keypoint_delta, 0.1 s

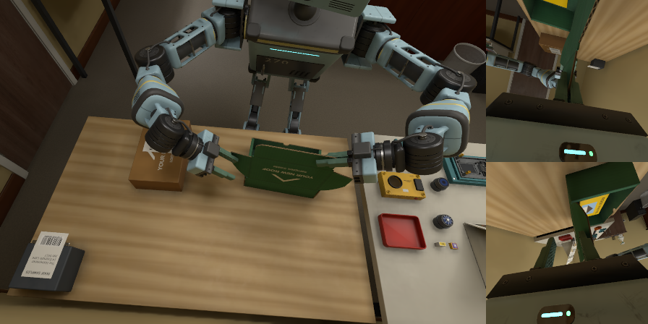R 0 631 321, 77 64 -10, 14 -2 99, 44. L 226 542 301, -85 50 16, -17 3 -98, 2. Base. Camera 805, 5 88 47, 100 -5 0

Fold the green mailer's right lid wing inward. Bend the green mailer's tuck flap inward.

R512499514501500497501500506 L500500501501500499499500490
